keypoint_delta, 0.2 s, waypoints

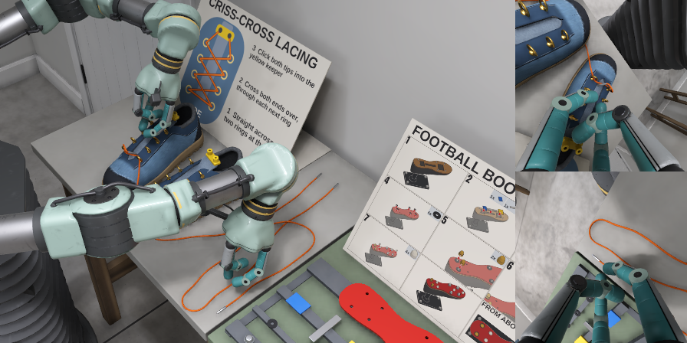R -47 938 688, -32 91 -26, 65 41 64, 16, tips 0 24 114, 10 6 146, -10 6 146. L -243 862 1020, -39 90 -22, -78 -45 -44, 20, tips 0 -28 100, 11 -7 146, -11 -7 147. Base. Camera 1000, 0 70 72, 100 0 0

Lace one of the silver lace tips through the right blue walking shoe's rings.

R475474519513509506502503519t500500500i500500500m501500500 L504503527499486470496496482t500500500i500500500m500500500 B500500500
